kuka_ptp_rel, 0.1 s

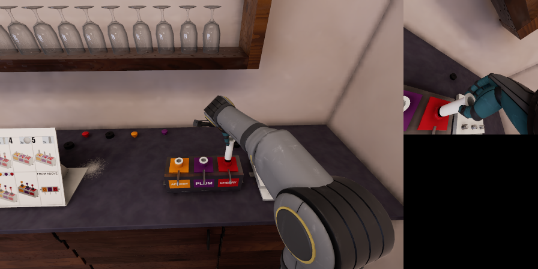R joints -7 6 8 97 -39 54 61, 521 36 235, 2 -9 -100, 87 -50 6, 19, tips 14 22 104, 18 53 105, 4 53 104. Torso joints 578. Base. Camera 25 156 662, 78 -3 -63, -4 -100 0

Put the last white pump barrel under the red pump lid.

PTP_REL {A1 -0.22, A2 0.20, A3 0.01, A4 0.41, A5 -0.83, A6 -0.12, A7 0.68}
GRIP(3.8)
